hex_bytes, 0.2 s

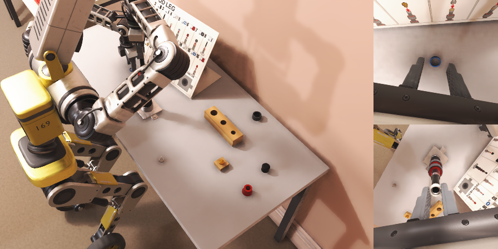R -160 882 1018, 0 100 0, 4 0 100, 20. L -246 1156 1249, -1 100 0, 45 1 -89, 42. Base. Camera 1186, 0 78 62, 100 0 0

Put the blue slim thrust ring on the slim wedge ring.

7FF800934800800800FF87FB7EF8B48008008009E3800800800
